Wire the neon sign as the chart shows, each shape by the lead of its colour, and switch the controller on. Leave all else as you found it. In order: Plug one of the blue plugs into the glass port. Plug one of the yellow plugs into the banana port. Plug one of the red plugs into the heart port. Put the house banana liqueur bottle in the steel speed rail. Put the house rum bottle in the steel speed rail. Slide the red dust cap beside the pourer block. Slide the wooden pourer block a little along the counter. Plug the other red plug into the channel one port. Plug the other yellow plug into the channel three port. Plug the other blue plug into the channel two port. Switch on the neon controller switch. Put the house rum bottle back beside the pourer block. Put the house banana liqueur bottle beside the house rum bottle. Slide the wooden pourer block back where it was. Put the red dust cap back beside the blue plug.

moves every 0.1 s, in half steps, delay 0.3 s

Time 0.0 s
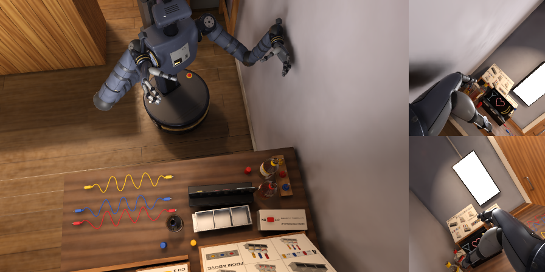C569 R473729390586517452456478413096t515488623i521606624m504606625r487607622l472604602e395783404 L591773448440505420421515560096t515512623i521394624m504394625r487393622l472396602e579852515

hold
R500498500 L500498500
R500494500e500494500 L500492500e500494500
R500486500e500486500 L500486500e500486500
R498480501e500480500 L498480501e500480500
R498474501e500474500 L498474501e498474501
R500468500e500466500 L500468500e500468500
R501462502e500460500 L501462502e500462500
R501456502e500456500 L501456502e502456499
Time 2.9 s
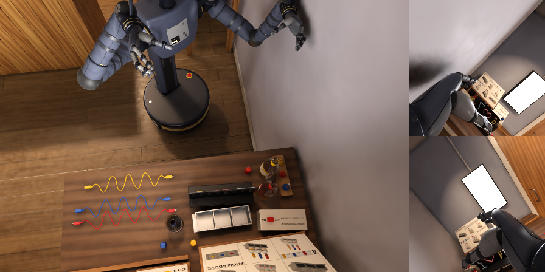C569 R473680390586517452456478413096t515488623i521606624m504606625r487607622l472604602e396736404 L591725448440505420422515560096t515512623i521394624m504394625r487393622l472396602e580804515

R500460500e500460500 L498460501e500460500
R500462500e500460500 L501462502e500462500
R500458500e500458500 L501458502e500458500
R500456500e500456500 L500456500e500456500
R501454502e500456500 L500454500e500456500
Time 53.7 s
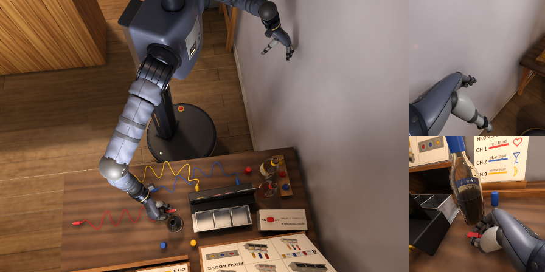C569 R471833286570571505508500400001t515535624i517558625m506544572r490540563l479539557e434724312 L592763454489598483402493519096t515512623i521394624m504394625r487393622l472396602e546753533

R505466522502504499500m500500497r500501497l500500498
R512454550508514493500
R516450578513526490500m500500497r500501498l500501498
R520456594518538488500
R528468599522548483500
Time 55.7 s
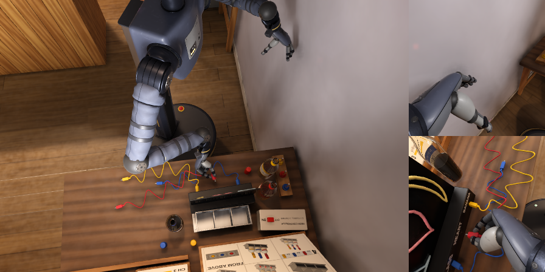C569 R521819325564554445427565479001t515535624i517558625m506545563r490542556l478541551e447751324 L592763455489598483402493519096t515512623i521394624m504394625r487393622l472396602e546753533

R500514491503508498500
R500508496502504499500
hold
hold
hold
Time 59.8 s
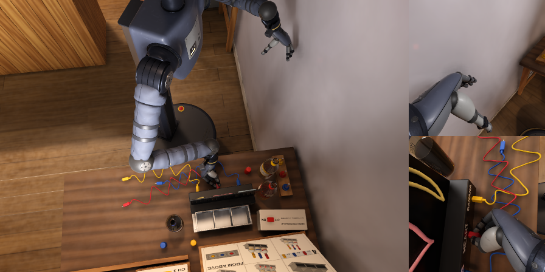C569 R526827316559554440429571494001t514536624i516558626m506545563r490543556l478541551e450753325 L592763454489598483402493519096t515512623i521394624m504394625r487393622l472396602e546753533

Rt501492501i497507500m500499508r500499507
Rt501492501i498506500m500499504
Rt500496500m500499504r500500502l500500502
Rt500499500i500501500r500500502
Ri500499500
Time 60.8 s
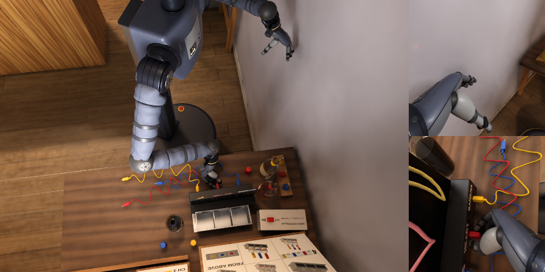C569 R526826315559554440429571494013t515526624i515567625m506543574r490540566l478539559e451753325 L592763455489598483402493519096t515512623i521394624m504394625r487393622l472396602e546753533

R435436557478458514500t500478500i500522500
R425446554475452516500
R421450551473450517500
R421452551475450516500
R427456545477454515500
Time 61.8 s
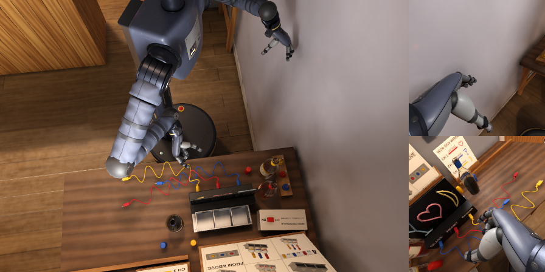C569 R496797343578556473446538425053t515500624i515593625m506543574r490540566l478539559e435733316 L592763455489598483402493519096t515512623i521394624m504394625r487393622l472396602e546753533

hold
hold
hold
B500500498
B502500490
B506500475
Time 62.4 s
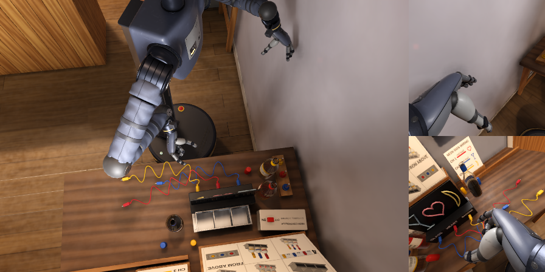C569 R493796344579557475450535421053t515500624i515593625m506543574r490540566l478539559e434732316 L592763454489598483402493519096t515512623i521394624m504394625r487393622l472396602e546753533

L501500497 B511500459
R501502497 B515499445
L503502494 B517499436
B518499433
R497500499 B518499435
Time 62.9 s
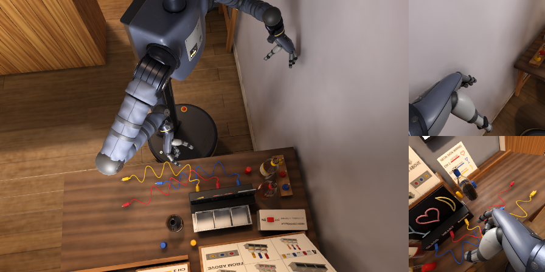C569 R486796341575556466441535427053t515500624i515593625m506543574r490540566l478539559e424732319 L596763439487598484405493530096t515512623i521394624m504394625r487393622l472396602e559753522

B516499441
B513499452
B509500467
R501498502 B504500484
L500498504 B501500494
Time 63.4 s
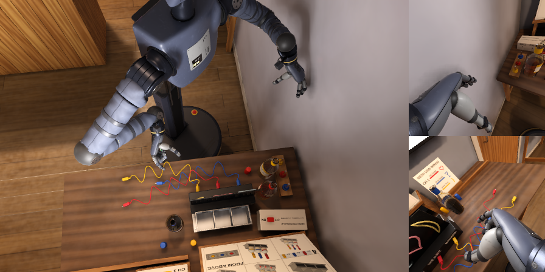C569 R472796336567557451427535441053t515500624i515593625m506543574r490540566l478539559e408731327 L601763408484598487413492549096t515512623i521394624m504394625r487393622l472396602e580754500

L499498507 B500500491
R501500502 B500500482
L499500498 B499500473
R499502498 B499500465
R497500499 L498500497 B500500456
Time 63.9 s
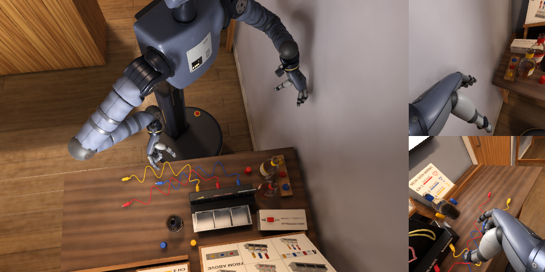C569 R467796336563556447424535446053t515500624i515593625m506543574r490540566l478539559e402732331 L600763401483598488416493554096t515512623i521394624m504394625r487393622l472396602e586753491

B500500449
B500500443
L500500500 B499500438
R498500501 B499500432
B499500427
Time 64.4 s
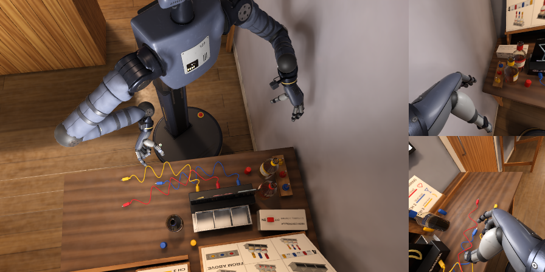C569 R452796339554557438416535458053t515500624i515593625m506543574r490540566l478539559e388732343 L593763382482598491426493567096t515512623i521394624m504394625r487393622l472396602e593753476

L497498499 B500500423
B500500421
B499500419
B499500417
B499500416
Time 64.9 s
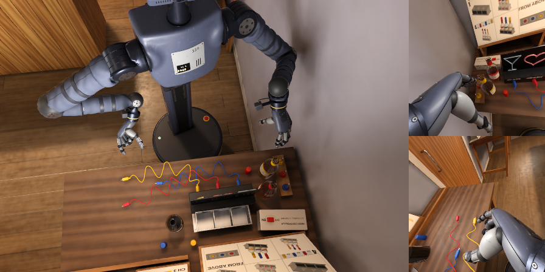C569 R427796351536556426408535482053t515500624i515593625m506543574r490540566l478539559e368732371 L575763355480598496446493584096t515512623i521394624m504394625r487393622l472396602e600754446

B499500417
B499500419
B500500421
B500500424
B499500428
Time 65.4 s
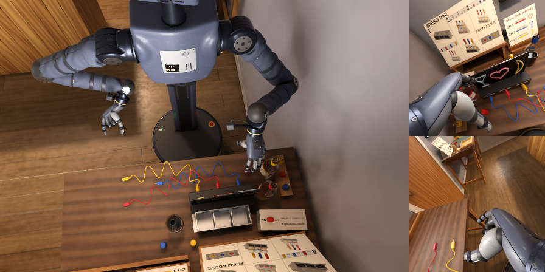C569 R404796373512556418407535511053t515500624i515593625m506543574r490540566l478539559e354732409 L546763331480598502474492596096t515512623i521394624m504394625r487393622l472396602e597754410

B499500433
L501500502 B500500438
B500500445
B499500452
B499500459
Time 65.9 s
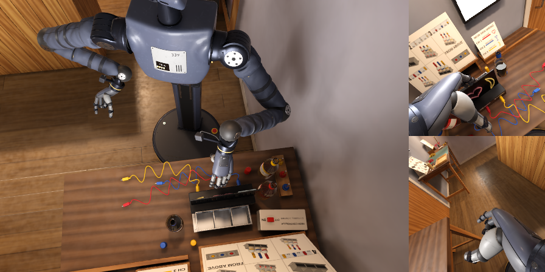C569 R390796396489556418413535536053t515500624i515593625m506543574r490540566l478539559e352732446 L515763318481598508501492600096t515512623i521394624m504394625r487393622l472396602e586754379

R502500499 L503500501 B500500466
B500500474
B500500483
R501500497 L503500501 B500500491
hold
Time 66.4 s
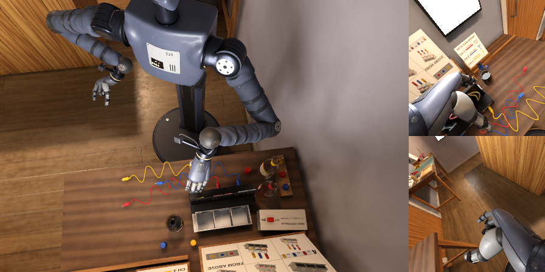C569 R385796411476556421420535549053t515500624i515593625m506543574r490540566l478539559e355732469 L496763314483598511517493598096t515512623i521394624m504394625r487393622l472396602e575754362

hold
hold
Lt500501499i500498499
Lt500508497i500491496m500495498r500498499
Lt499515492i500484491m500490494r500492495l499495497
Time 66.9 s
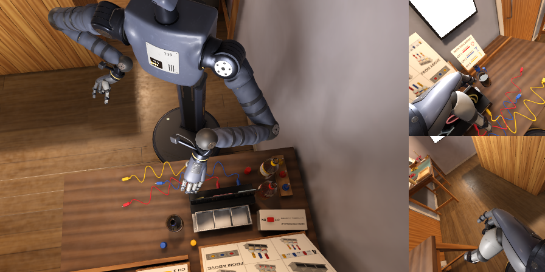C569 R385796413474556422421535551053t515500624i515593625m506543574r490540566l478539559e357732473 L494763314483598511520493598096t515512623i521394624m504394625r487393622l472396602e573753359

Lt501520487i500479485m500482487r500485490l499489492
Lt501517487i500484488m500482486r500483488l498483485
Lt500510491i500490490l499487488
Lm500493495r500492494
Lt499501498i500498497r500494495l499496495
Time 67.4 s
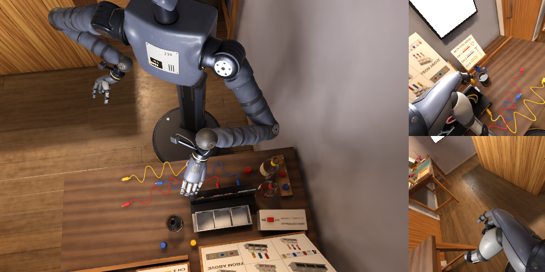C569 R385796413474556422421535551053t515500624i515593625m506543574r490540566l478539559e357732473 L494763314483598511520493598096t516529614i521377615m504380616r487382614l471388597e573753359

Lt500499500i500501501m500500501r500498499l500499498
L516500496t500492506i500511509m500510508r500511509l502509509
L545500491500498500500t500488510i500512510m500513510l502512511
L580500483500496500500t500489509i500514510m500513510r500514509l501506505
L607500479500494500500t500492506i500507505m500505504r500506504l500505504
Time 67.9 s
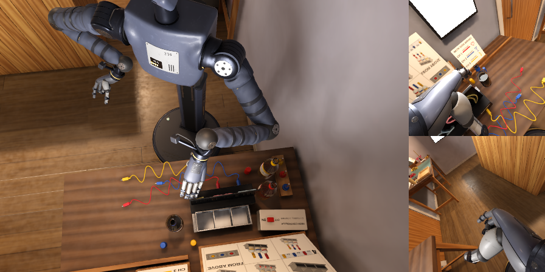C569 R385796413474557422421535551053t515500624i515593625m506543574r490540566l478539559e357732473 L495763313483598511520492598096t515534608i521373611m504373611r487373609l471381590e574753360

L622502476500492500500t500495502i500506503m500506503r500505503
L625502474500494500500t500496502m500504502l500502502e565460576
L623500475500494500500t500497502i500502501m500501501e542480575
R498500501 L622500473499492498500t500498500i500504502m500503501
L622500473499492498500t500505497i500500501m500501500
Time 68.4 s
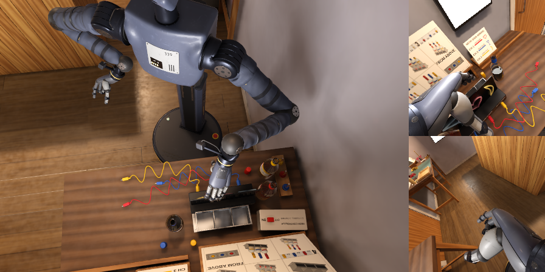C569 R385796413474556422421535551053t515500624i515593625m506543574r490540566l478539559e357732473 L523763308482598510515492599096t515521618i521388621m504387621r487387618l472390599e593742376

L623502475500494500500t500496501i500501500
L625502474500494500500t500498501i500499499
L625502474499492498500t501497501i500499499
L623500475501492497500t500500501
L622502476501492497500
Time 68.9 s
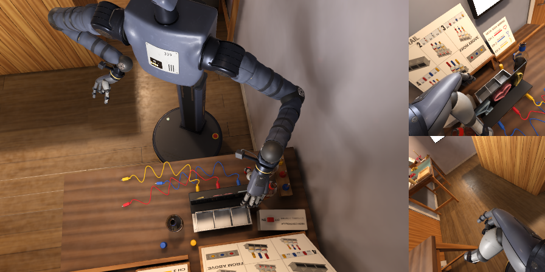C569 R385796414474556422421535551053t515500624i515593625m506543574r490540566l478539559e357732473 L553763301481598509509493599096t515519619i521390622m504388622r487387618l472390599e597741389

L622502473499494498500
L621506471500494500500
L604522469500494500500t500500499
L577550471
L545572470501498497500
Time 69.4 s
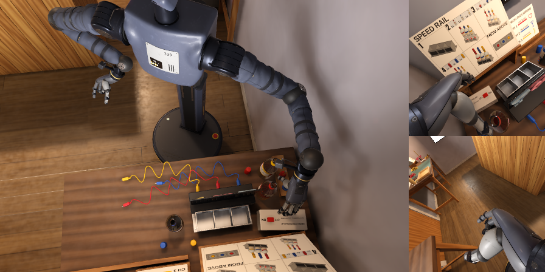C569 R385796414474556422421535551053t515500624i515593625m506543574r490540566l478539559e357732473 L586764294481598508503493600096t515518621i521389621m504388622r487387618l472390599e598740391

L517582472501498497500
L502580476
L497574479
L496558484
L497538490
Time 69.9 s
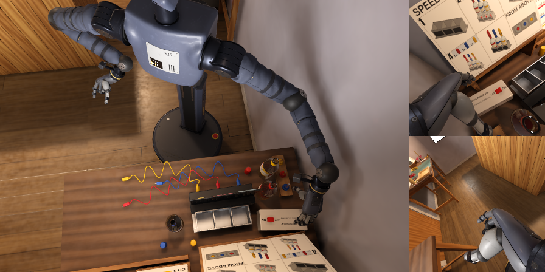C569 R385796413474557422421535551053t515500624i515593625m506543574r490540566l478539559e357732473 L601780286480598508500492600096t515518620i521389621m504388622r487387618l472390599e598739384

L500522496
hold
hold
hold
hold
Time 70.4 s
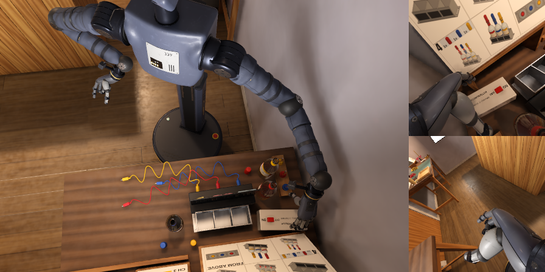C569 R385796413474557422421535551053t515500624i515593625m506543574r490540566l478539559e357732473 L601791283481598508500492600096t515518620i521389621m504388622r487387618l472390599e594743381

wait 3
L494522501t500498500i500501500l500501500
L490546503498500501500t500494502i500503501m500501500
L491564505t500499500i500501500m500499500
L495572503t500496502i500502501m500501501
L496572497t500492503i500504502m500503501
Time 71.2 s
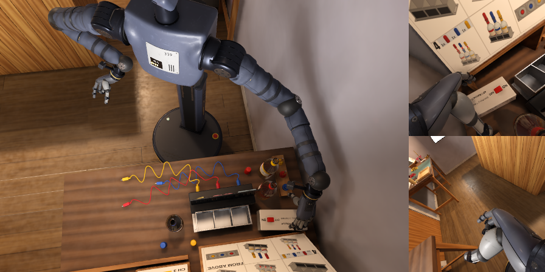C569 R385796414474556422421535551053t515500624i515593625m506543574r490540566l478539559e357732473 L600796284481598508500492600096t515516620i521390621m504388622r487387618l472392599e593745381

L496564493t500490503i500505502
L498544485t500506498i500497499m500499500
L499528478m500498500
L501518472
L502514474t500503499
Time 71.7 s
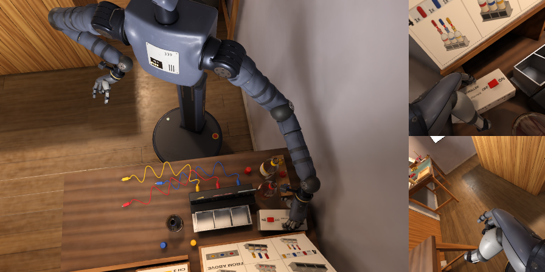C569 R385796413474556422421535551053t515500624i515593625m506543574r490540566l478539559e357732473 L599812283480598507500493600096t515507623i521395623m504391623r487387618l472391599e588750379

L501520481
L501528490
L502532495l500501501
L503534496
L503530496r498496499l500501501
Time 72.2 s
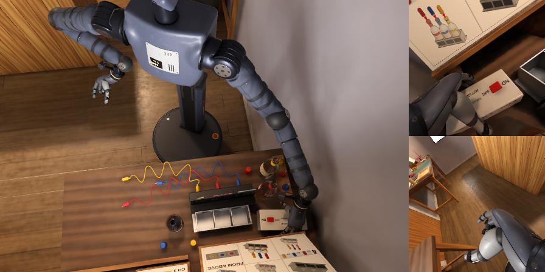C569 R385796414474556422421535551053t515500624i515593625m506543574r490540566l478539559e357732473 L599818277480598507500493600096t515517620i521389621m504389623r489391620l472391599e583750370

L503522496r497496499l500499500
Lr497495498
Lt500497502i500504502m500504502r497501501l499500500
L503504498t500496503i500504503m500505503r498503502
Lt500495502i500504502m500505502r498503501
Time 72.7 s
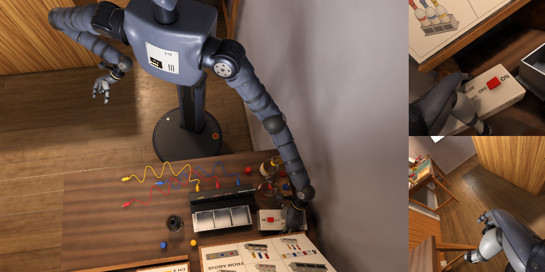C569 R385796414474556422421535551053t515500624i515593625m506543574r490540566l478539559e357732473 L599824277481598506501494600096t515517620i521389621m504389623r489391620l472393600e580752366

Lt500494502i500499500m500505501r499504500l500499500
Lm500505500r499504500
L504504503t500498501m500505500r500505500
R501500497 Li500502500m500505500r500505500
Lt500503499m500505500r500505500
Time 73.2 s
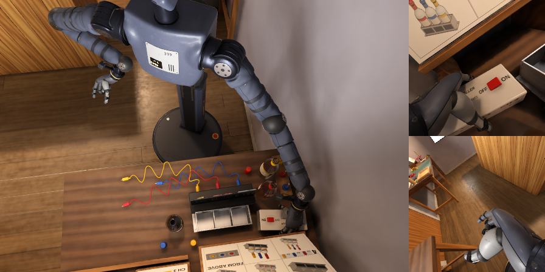C569 R385796414474556422421535551053t515500624i515593625m506543574r490540566l478539559e357732473 L599824276481598506500494600096t515510623i521389622m504396625r487397622l473395601e580752366

Lt500497501i500505502m500501500r500501500l498499500
Lt500484504i499510504m500504501r500502501
Lt500472504i499516505m500508501r500505501l498500500
Lt501468504i499518505m500509501l499501501
L500506504
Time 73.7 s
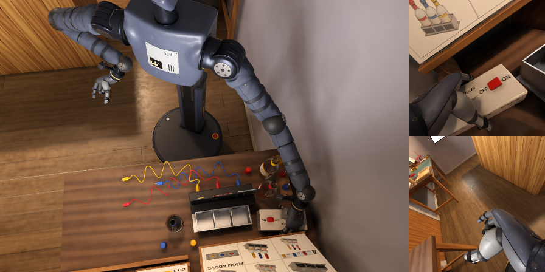C569 R385796413474556422421535551053t515500624i515593625m506543574r490540566l478539559e357732473 L599824276481598507501493600096t515511623i521392623m504399625r488400621l474395602e580752365

Lt500472503m500508500l499502501
Li500518505l499501501
hold
R501500502 L500506504
hold
L500502504
R500498500 L500496504t499473503m500508500r500504500
L499488507
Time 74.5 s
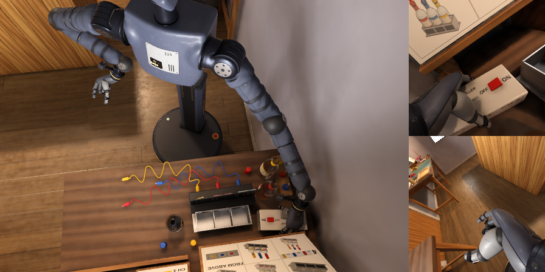C569 R385796413474556422421535551053t515500624i515593625m506543574r490540566l478539559e357732473 L599824276481598506501494600095t516507624i521393624m504401626r488401622l473396602e580751365

L500478512
L499470514
L498466517t499474503r500505501l500502501
L498468508
L500466500t500473503i500513503
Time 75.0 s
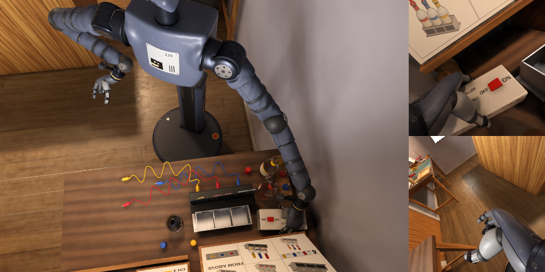C569 R385796413474557422421535551053t515500624i515593625m506543574r490540566l478539559e357732473 L599823277480598507500493600093t515506625i521395624m504401626r487402622l473396602e581752368

Lt501472503l499498499
hold
hold
hold
L499486503499500498500
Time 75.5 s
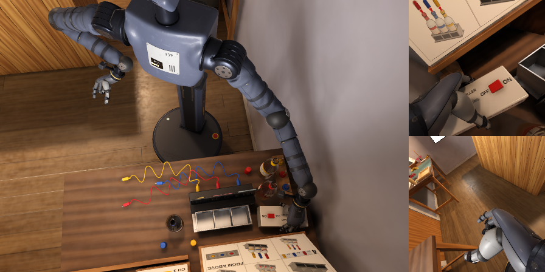C569 R385796413474557422421535551053t515500624i515593625m506543574r490540566l478539559e357732473 L599819279480598508500492600094t513508624i521396625m504402626r487402622l472396602e584751372

Lt503472503i499513503l500501501
hold
hold
Lt502471503i500512503m500506500r500503500l500502501
hold
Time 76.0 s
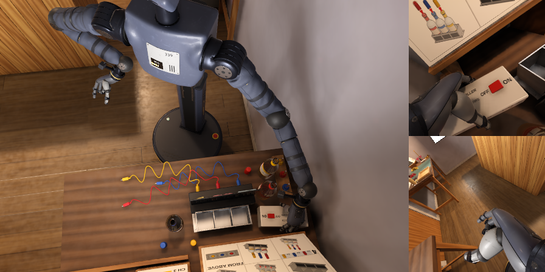C569 R385796413474557422421535551053t515500624i515593625m506543574r490540566l478539559e357732473 L599819279481598507500492600093t513508624i521396625m504402626r487403622l472395602e584752372

hold
Ll500502501
hold
hold
hold
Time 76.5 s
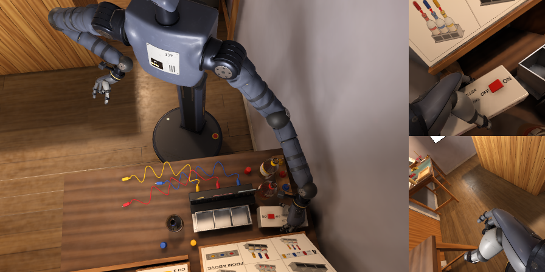C569 R385796413474557422421535551053t515500624i515593625m506543574r490540566l478539559e357732473 L599819279481598507500493600093t516508624i520397625m504403626r487403622l472399604e584751372

Lt499471503r500501500
L499486503
L498484505
L497480511
L497476515
L498474517t498471503i501510503r500503500l499501501
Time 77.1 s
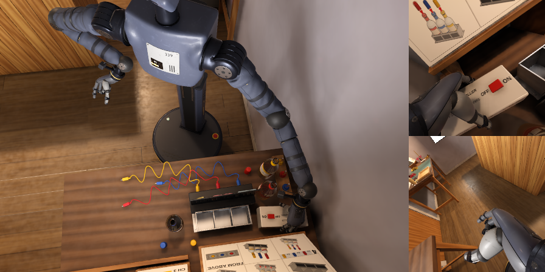C569 R385796413474557422421535551053t515500624i515593625m506543574r490540566l478539559e357732473 L599819279481598507500493600093t516508624i520397625m504403626r487403622l472400605e584751372

L498474517e513492520
L497478515e512492518
L497480511m501508500l500499500e510494513
Le507498508
L499486503
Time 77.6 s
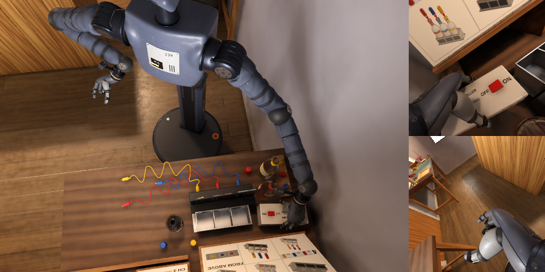C569 R385796413474557422421535551053t515500624i515593625m506543574r490540566l478539559e357732473 L599816282481598507500493600092t515506625i521397625m503402626r487402622l472399604e586751378

Lt499473502r501504501l500502501
L499486503
hold
L500488500500498500500r501505501
L503492498500496500500
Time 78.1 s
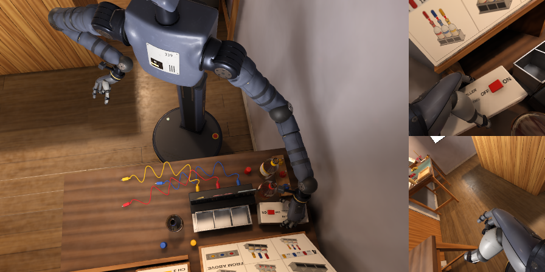C569 R385796413474557422421535551053t515500624i515593625m506543574r490540566l478539559e357732473 L598815283481598507500493600092t515506625i521397625m504402626r487402622l472398604e587751378

L508496493499494498500
L513500490499492498500
L516502487499490498500
L517502486499490498500
L515504489500492500500
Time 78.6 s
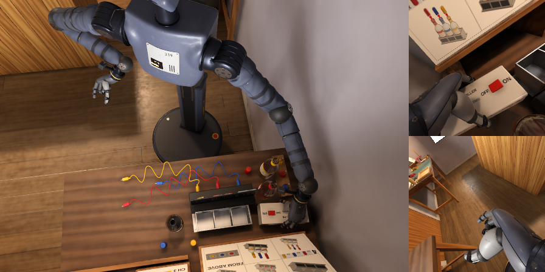C569 R385796413474557422421535551053t515500624i515593625m506543574r490540566l478539559e357732473 L599816282481598507498492600091t515506625i521397625m504402626r487403622l472399604e586751377

L510506494
L503508498499498498500
L500506500i501509502r500504500l499502501
L499504503
L499508503
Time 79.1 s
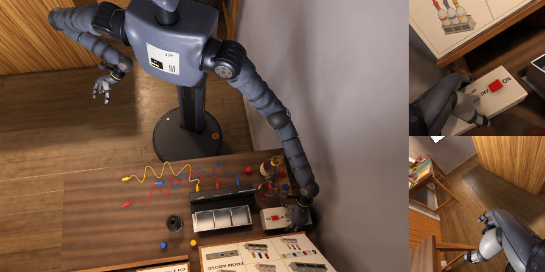C569 R385796413474557422421535551053t515500624i515593625m506543574r490540566l478539559e357732473 L604821279480598506490492599091t515505625i521397625m504402626r488403622l472399604e584751371

L501510502i500507502m500509500r500506500l499502501
hold
Lm500508500
Lr500503500l499500500
hold
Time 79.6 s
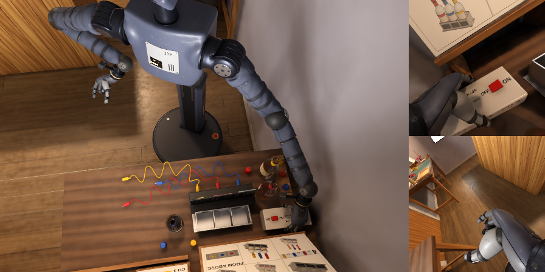C569 R385796414474556422421535551053t515500624i515593625m506543574r490540566l478539559e357732473 L604822279481598504490494599089t515505625i522399626m504403626r488403622l472401605e582752370

L499516503504498503500t500487502i500504501m500503500r500501500
L499516507t500501500i500501500m500501500r500501500l500501500
L498508513505500502500t500501500i500498499m500498500r500499500l500499500
L499496514508500502500t500502500i500496499m500497500r500497500l500498499
L498484517508500502500t500502499i500495498m500496500r500497500l499497498
L499474519t500506498i500493496m500491499r500490499l500496497
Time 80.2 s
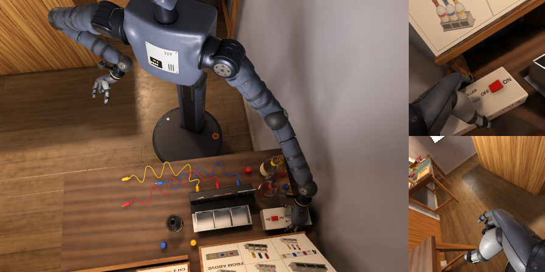C569 R384796414474556422421535551053t515500624i515593625m506543574r490540566l478539559e357732473 L604822278481598503489495599092t514508624i522398625m504403626r488403622l473401605e582752370

R499500503 L498472522i499493496m500491498r500490499l500496498
L497478527t501503499i499497499m500493498r500492498l500495497
L497482527t501502499i500502501
R500500500 L497480527i500504502m500503500l499498498
L497472523m500504501r500503501l499499499
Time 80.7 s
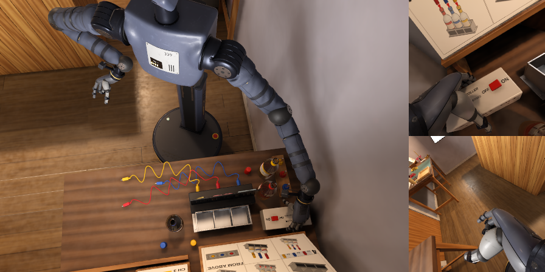C569 R385796413474557422421535551053t515500624i515593625m506543574r490540566l478539559e357732473 L604817282480598506490492599096t514513622i521389621m504388624r487389620l473396603e586751375

L498458513m500504501r500503501
L498442505e525474516
L497428504
R500500500 L499416503t500494503i500507503m500509502r500509502l500506504
L500408504501498502500t500490503i500511503m500513502r500512501l501509505
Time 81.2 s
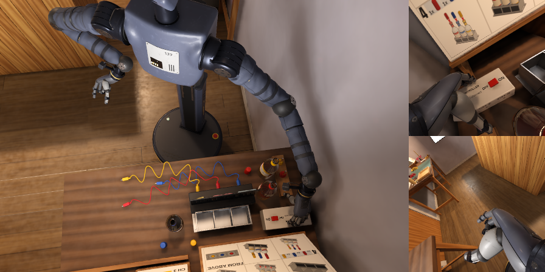C569 R385796413474556422421535551053t515500624i515593625m506543574r490540566l478539559e357732473 L603808287480598506489491599096t515514622i521392623m504390624r487390620l472393600e590749383

L498402508500496500500t500490502i500510502m500511501r500510501
L494402515500496500500t500493501i500510500m500511500r500512500l500504502
L489416534499492498500t500490500i500510499m500511499r500513500
L479438560496486497500t500488500i500510500m500512500r500512500
L470462581494482497500t500489500i500505500m500505500r500505500
